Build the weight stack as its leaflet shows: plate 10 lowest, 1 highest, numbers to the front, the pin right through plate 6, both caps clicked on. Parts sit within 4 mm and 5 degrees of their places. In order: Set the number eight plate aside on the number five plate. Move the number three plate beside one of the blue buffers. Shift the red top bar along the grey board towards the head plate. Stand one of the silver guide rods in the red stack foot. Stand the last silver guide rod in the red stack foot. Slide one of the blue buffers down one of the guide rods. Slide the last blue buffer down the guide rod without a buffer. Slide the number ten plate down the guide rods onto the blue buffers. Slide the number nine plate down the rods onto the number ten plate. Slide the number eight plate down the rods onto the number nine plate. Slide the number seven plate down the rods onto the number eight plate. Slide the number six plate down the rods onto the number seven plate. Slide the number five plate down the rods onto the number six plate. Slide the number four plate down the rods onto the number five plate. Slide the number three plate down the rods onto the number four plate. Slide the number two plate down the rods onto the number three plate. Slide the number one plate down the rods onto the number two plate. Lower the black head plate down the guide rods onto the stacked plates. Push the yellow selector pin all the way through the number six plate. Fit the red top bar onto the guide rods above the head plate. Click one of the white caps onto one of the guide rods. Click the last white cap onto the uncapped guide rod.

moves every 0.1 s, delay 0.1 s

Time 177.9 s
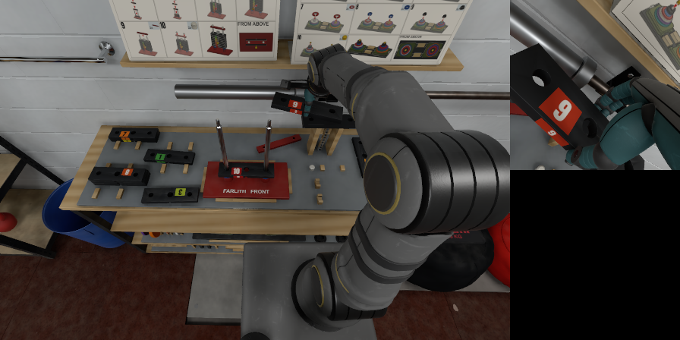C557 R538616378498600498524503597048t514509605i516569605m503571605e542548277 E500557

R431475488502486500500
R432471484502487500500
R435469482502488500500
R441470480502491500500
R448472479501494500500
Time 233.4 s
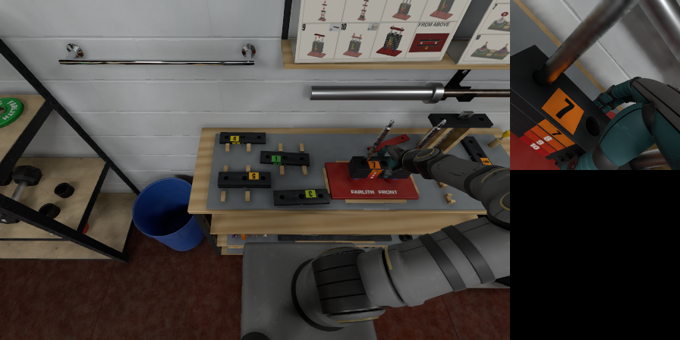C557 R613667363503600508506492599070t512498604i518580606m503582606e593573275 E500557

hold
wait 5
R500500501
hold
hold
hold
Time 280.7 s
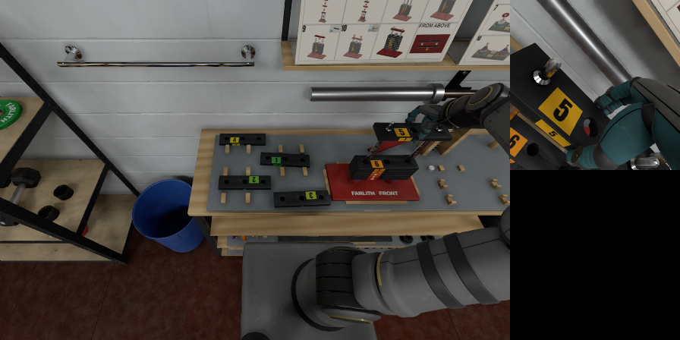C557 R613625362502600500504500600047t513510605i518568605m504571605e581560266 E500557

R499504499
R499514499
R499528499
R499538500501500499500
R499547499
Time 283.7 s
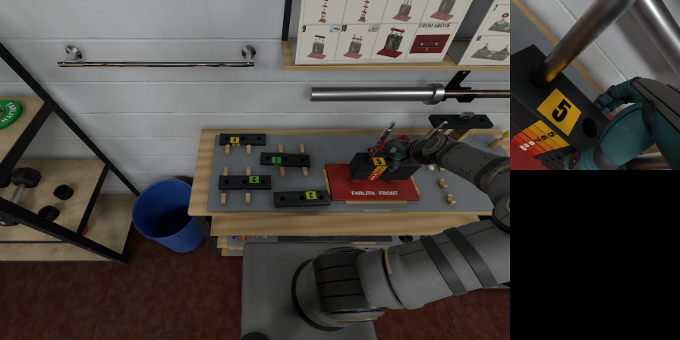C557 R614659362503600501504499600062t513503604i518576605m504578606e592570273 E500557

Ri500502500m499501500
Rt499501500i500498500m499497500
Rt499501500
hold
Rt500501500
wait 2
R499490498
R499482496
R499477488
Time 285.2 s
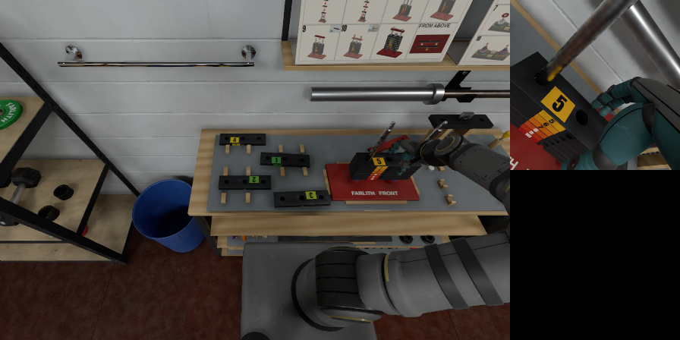C557 R614652354503600501504499600068t513499604i518580605m503580606e588566265 E500557

R477497474499499500500
R468499480
R456499487498498500500
R446500494498498501500
R437501502497497501500
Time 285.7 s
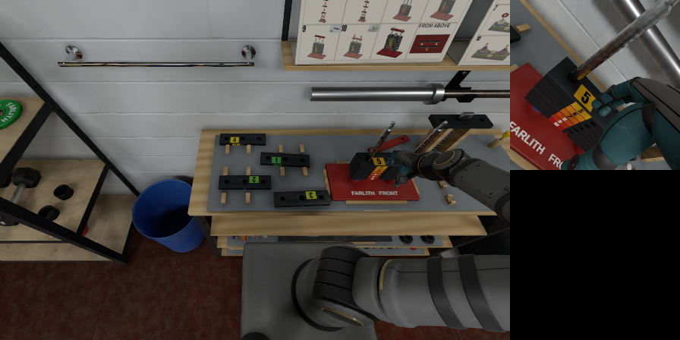C557 R605650344503600500503500600068t513499604i518580605m503580606e581560257 E500557

R433501510496497501500
R432501520495496501500
R432502528495496502500
R433502535495496502500
R435502541496496502500
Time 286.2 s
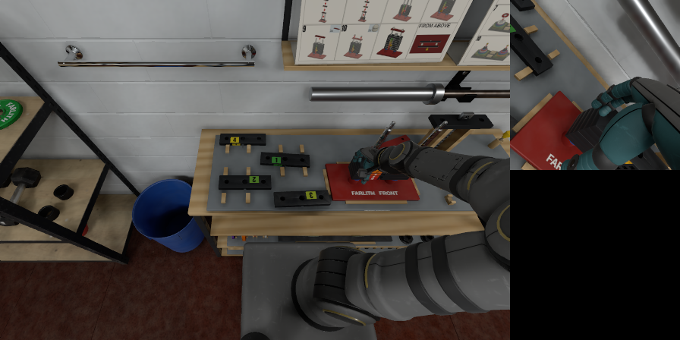C557 R581651348502600495499505600068t513499604i518580605m503580606e569553265 E500557

R437501545497496501500
R439502549498497501500
R439503550499498501500
R440505551500499501500
R440506550502500501500
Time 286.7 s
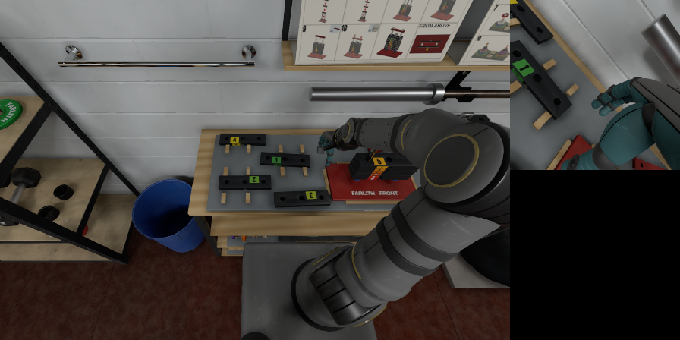C557 R557652365500600490495510599068t513499604i518580605m503580606e560552283 E500557

R440508550
R439510548504501500500e466518542
R439513546504502499500e460521540
R438516543505503499500e455524536
R437519540505503499500
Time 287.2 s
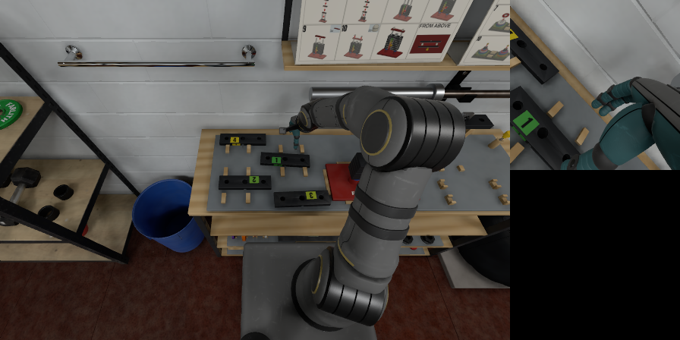C557 R534656384499600492496508600068t513499604i518580605m503580606e549559300 E500557

R435523536506503499500
R435525533505502499500
R438526528505501499500
R444525523
R454523517
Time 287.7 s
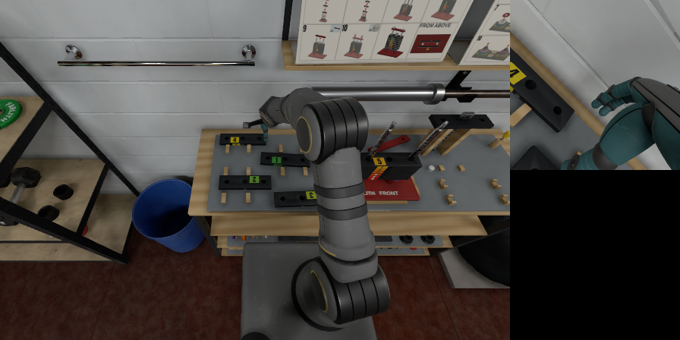C557 R510664399500600498500502600068t513499604i518580605m503580606e530570312 E500557

R465519512
R478512507501500501500
R489506503
hold
hold
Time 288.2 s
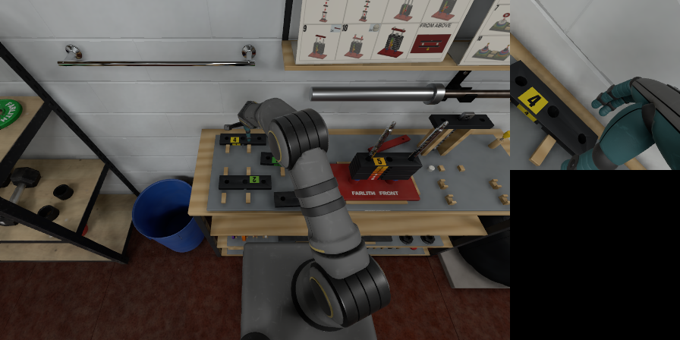C557 R497671404500600500500500600068t513499604i518580605m503580606e521580316 E500557

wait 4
R501500499
hold
hold
hold
R497506505
R493513510
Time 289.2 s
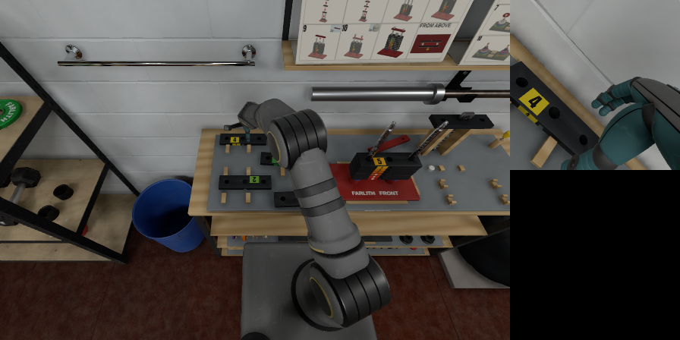C557 R496672404500600500500500600068t513499604i518580605m503580606e521580316 E500557

R489523518500501500500
R486530522
R487535523501501500500
R489537520
R492535514
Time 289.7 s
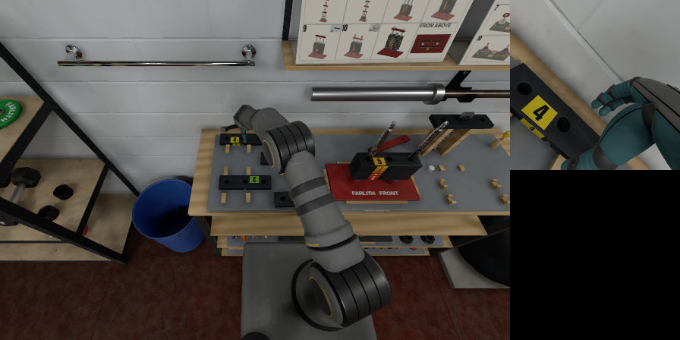C557 R492682411500600500501500600068t513499604i518580605m503580606e519592321 E500557

R495531509
R498526504
R499521501
R500513500
hold
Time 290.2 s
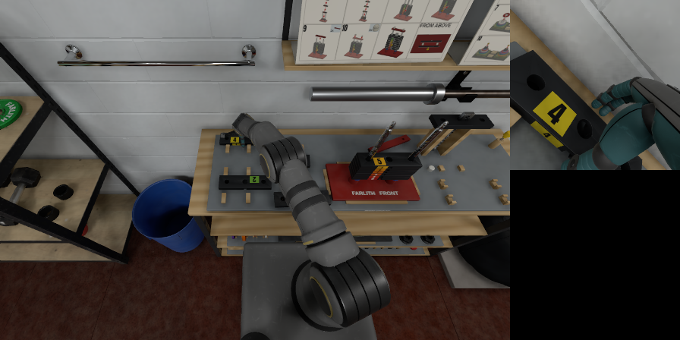C557 R490693414500600500501500600068t513499604i518580605m503580606e518607324 E500557

hold
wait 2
Rt500506500i500495500m500495500
Rt500511500i500489500m500489500
Rt500512500i500489500m500488500
Rt500511500i500489500m500488500
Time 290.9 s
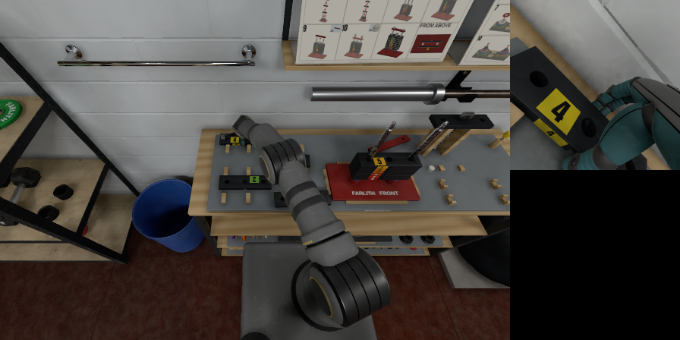C557 R490694414500600500501500600059t513504605i518575606m503575606e518608324 E500557

Rt500506500i500497500m500499499
Rt501523497i499487498m501494498
Rt503538490i499477496m501489497
Rt503541487i499474494m500486497
Rt503542486i500472493m500483496
Ri500471493
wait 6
R500498500
hold
hold
hold
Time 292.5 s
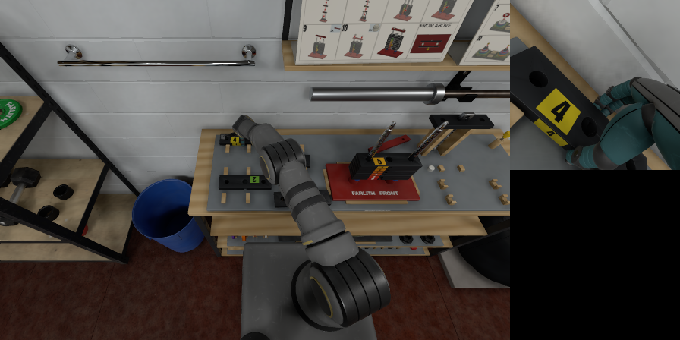C557 R490694414500600500501500600048t513509605i518570605m503571605e518608324 E500557

R500494500
R500489499
R500482500
R501475499
R507469495
R515463490
R527460483
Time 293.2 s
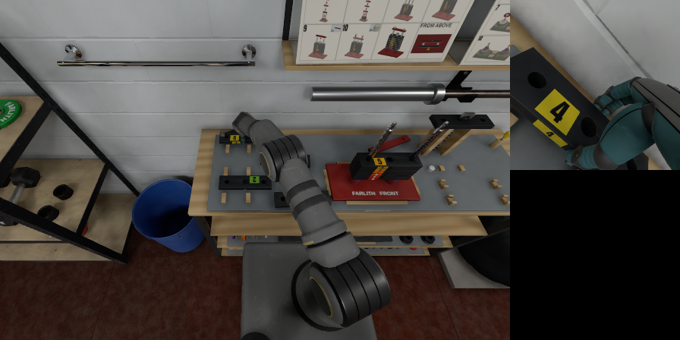C557 R491690414500600500501500600049t513509605i518570605m504571605e518603323 E500557

R538457477
R547457471
R553456468500499500500
R556455467
R557454468
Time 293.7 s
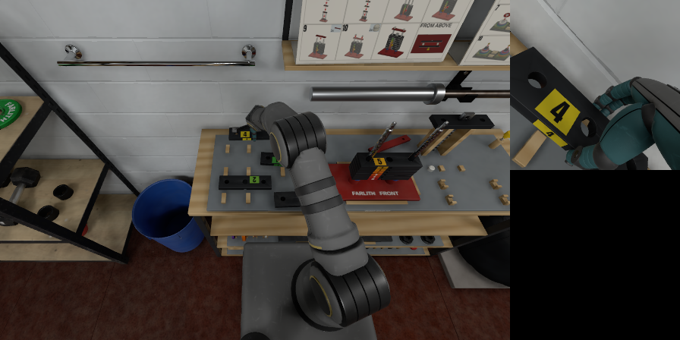C557 R505676406500600501501499600049t513509605i518570605m504571605e523582318 E500557

R557453469500499501500
R557453470
R557452472
R557451474
R557449476
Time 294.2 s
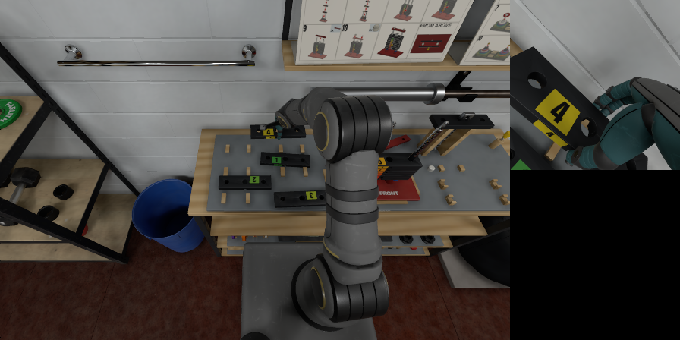C557 R524661395499600501500499600049t513509605i518569605m504571605e539563307 E500557

R557448478
R557447479e544484460
R556447480
R557446481
R557446482
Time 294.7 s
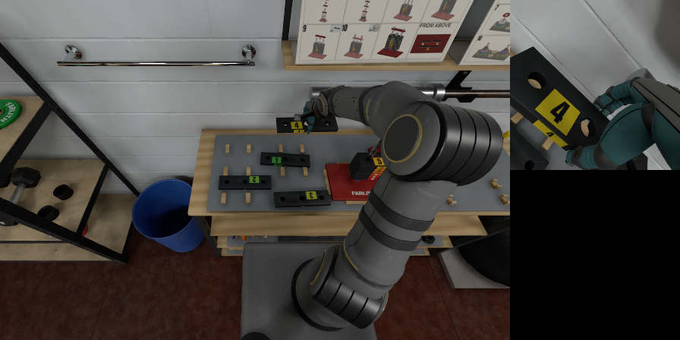C557 R549642386499600501500499600049t513509605i518569605m504571605e556555292 E500557

R557447483
R558448483
R559450482
R560451481500500500500
R561453479
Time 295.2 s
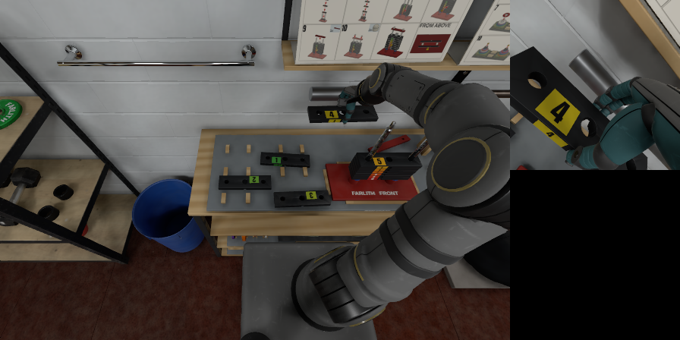C557 R571623380499600501500499600049t513509605i518569605m504571605e563552279 E500557

R562455478500500499500
R562458477
R562460477e521507490
R559465477e523509493
R554470478
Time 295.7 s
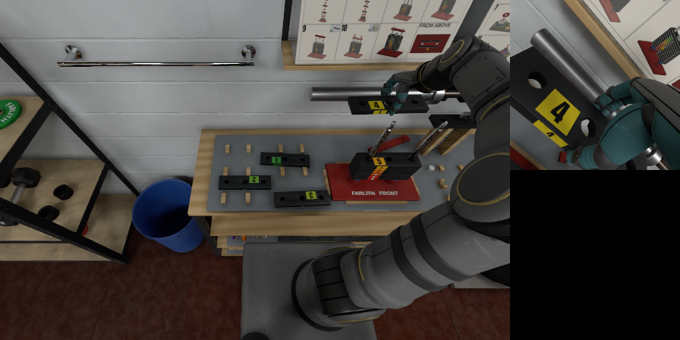C557 R595608372500600501500499600049t513509605i518569605m504571605e567553274 E500557

R546478481
R535485485
R522491490
hold
hold
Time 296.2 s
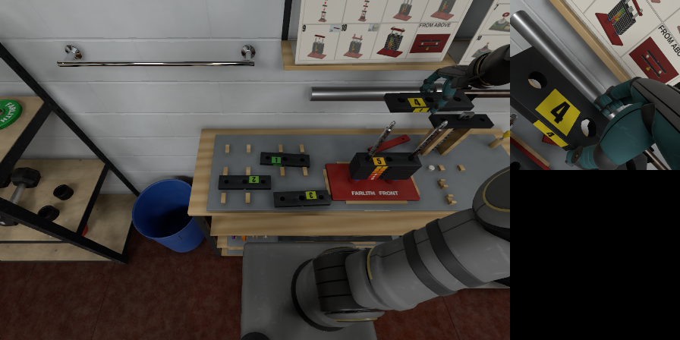C557 R613601366500600501500499600049t513509605i518569605m504571605e574556272 E500557

hold
hold
R499503494499501500500
R499511490498502500500
R499518488498503500500
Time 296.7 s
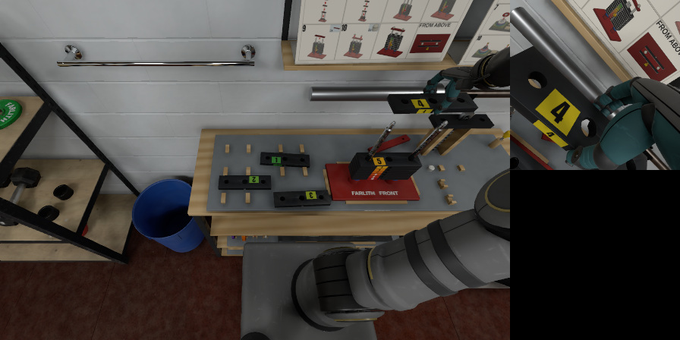C557 R614602365500600500500500600049t513509605i518569605m504571605e575556272 E500557

R499519490
R499520493
R499521496
R499526497
R499529498
